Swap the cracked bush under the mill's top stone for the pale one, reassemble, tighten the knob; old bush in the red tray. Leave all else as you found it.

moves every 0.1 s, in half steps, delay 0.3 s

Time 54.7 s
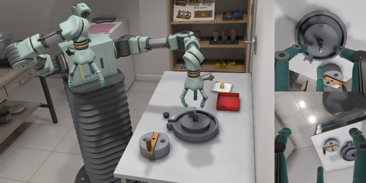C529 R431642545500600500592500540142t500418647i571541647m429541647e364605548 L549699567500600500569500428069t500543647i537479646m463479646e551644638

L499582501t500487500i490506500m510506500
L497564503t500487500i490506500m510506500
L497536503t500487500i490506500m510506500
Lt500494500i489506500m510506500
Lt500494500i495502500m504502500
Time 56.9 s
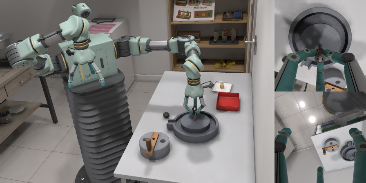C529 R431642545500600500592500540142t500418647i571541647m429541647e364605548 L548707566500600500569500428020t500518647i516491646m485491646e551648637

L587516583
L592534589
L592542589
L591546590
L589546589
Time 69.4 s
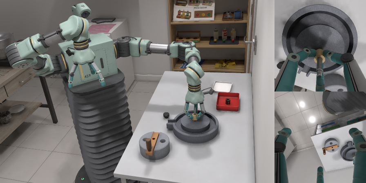C529 R431642545500600500592500540142t500418647i571541647m429541647e364605548 L549718566500600500569500427019t500516646i516491646m484490646e551658637

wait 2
Lt500490495i485508492m514508493
Lt500496499i495503498m505503498
Lt500501500i501500500m499500500
Lt500502500i502499500m499499500
Lt500503500i503498500m498498500
Lm498498500
Lt500502500
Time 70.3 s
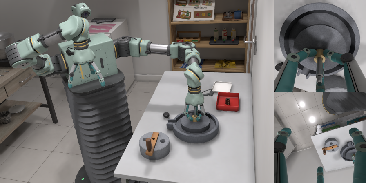C529 R431642545500600500592500540142t500418647i571541647m429541647e364605548 L549720566500600500569500427022t500517647i517490647m482490646e551659637

Lt500503500
hold
Lt500502500
L497492500t500504500i503498500m497499500
L497470500t500512500i511494500m490495500
L497444500t500520500i517490500m483491500
L496416501t500524500i522488500m479488500
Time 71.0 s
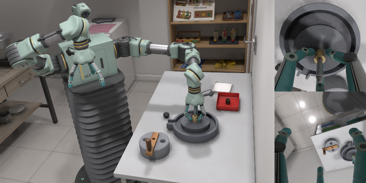C529 R431642545500600500592500540142t500418647i571541647m429541647e364605548 L549720566500600500569500427030t500523647i520488647m480488646e551659637

L496402501t500526500i523487500m477486500
L489396497t500526500i524486500m476486500
L475402488t500525500i524486500m476486500
L445426472t500523498i524486497m476486497
L419456457t500524493i523487492m477487492
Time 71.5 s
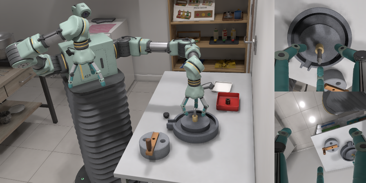C529 R431642545500600500592500540142t500418647i571541647m429541647e364605548 L549708566500600500569500427084t500551647i543475647m457476647e551652637

L399484445t500522489i519489489m481489489
L390500439t500514492m488493492
L388510439t500507495i506497495
L386514438
L386516441
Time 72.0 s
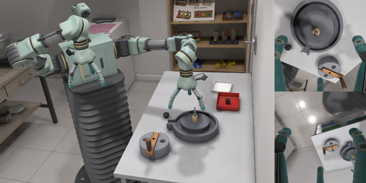C529 R431642545500600500592500540142t500418647i571541647m429541647e364605548 L537694559500600500569500427142t500591641i579454641m421455641e547644629

L386516441
L389516441
L396514442
L413512454
L435508465
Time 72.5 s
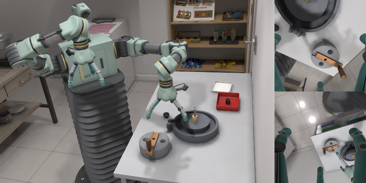C529 R431642545500600500592500540142t500418647i571541647m429541647e364605548 L512698545500600500569500427142t500598636i585451636m415451637e536647611

L463502483
hold
hold
hold
L500498503
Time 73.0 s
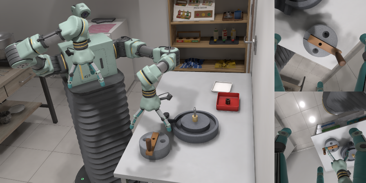C529 R431642544500600500592500540142t500418647i571541647m429541647e364605548 L494701535500600500569500427142t500598636i585451636m415451637e524648599

hold
L500500503
hold
L501498504
hold
hold
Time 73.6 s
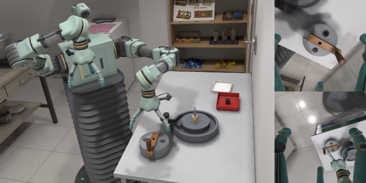C529 R431642545500600500592500540142t500418647i571541647m429541647e364605548 L494701535500600500569500427142t500598636i585451636m415451637e524649598

hold
L500520503
L500546503
L500574503
L499586501
L499592501
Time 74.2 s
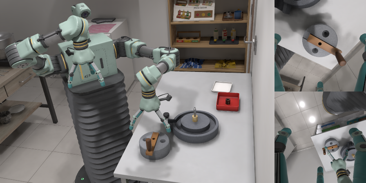C529 R431642545500600500592500540142t500418647i571541647m429541647e364605548 L494703535500600500569500427142t500598636i585451636m415451637e524649599

L499590504t500496503i497502503m505503504
L499576504t500488508i490506508m511507508
L499556504t500489508i490506508m511507508
L500530503t500490506i489506507m510506506
L500512503t500491504i489506505m510505504
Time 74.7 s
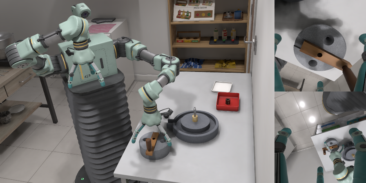C529 R431642545500600500592500540142t500418647i571541647m429541647e364605548 L494722535500600500569500427142t500596638i583452638m418452639e524661599

Lt500492502i490506502m509505502
Lt500494501i490505501m511506501
Lt500495500i495503500m500500501
Lt500496502i489506504m511506504
L499496501t500480505i465520504m536521504
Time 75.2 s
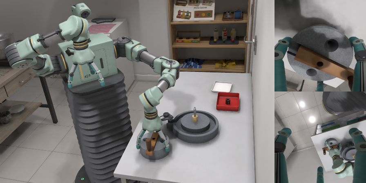C529 R431642545500600500592500540142t500418647i571541647m429541647e364605548 L494728535500600500569500427140t500579647i567462646m432461646e524666599

Lt500462504i443533495m559534494
Lt500454502i436536489m565537489
hold
Lm563537489
Lt500456502
